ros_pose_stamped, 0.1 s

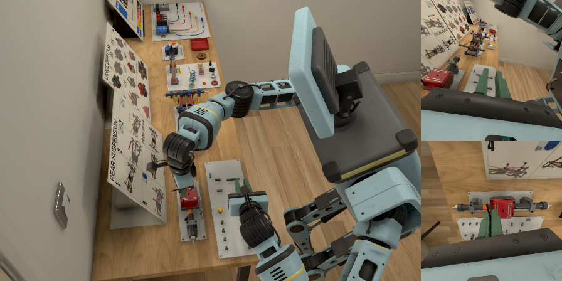R 604 39 153, 0 0 -100, 21 -98 0, 2. L 419 57 188, 1 -96 -28, -100 -1 -1, 16. Base. Camera 603 755 1147, -8 -68 -73, -99 12 0
right_pose: {position: {x: 0.6043, y: 0.0394, z: 0.1526}, orientation: {x: 0.994, y: 0.108, z: 0.001, w: 0.001}}
right_gripper: {position: 0.0024}
left_pose: {position: {x: 0.4194, y: 0.0568, z: 0.1879}, orientation: {x: 0.567, y: -0.564, z: 0.429, w: 0.420}}
left_gripper: {position: 0.0162}
base: {forward: 0.0000, left: 0.0000, turn_left: 0.000}

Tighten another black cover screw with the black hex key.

right_pose: {position: {x: 0.6035, y: 0.0399, z: 0.1472}, orientation: {x: 0.997, y: 0.072, z: 0.001, w: 0.001}}
right_gripper: {position: 0.0000}
left_pose: {position: {x: 0.4194, y: 0.0566, z: 0.1880}, orientation: {x: 0.567, y: -0.564, z: 0.429, w: 0.420}}
base: {forward: 0.0000, left: 0.0001, turn_left: 0.000}
